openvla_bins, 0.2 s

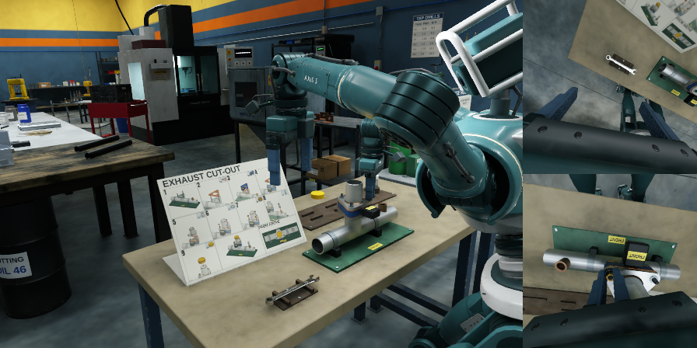R 335 65 1150, 3 96 28, -51 25 -82, 12. L 64 -5 781, 4 96 28, 60 -25 76, 110. Base. Camera 554, -4 -96 -28

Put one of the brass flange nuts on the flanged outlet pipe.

128 128 128 128 129 129 40 128 128 128 128 128 128 255 128 128 128
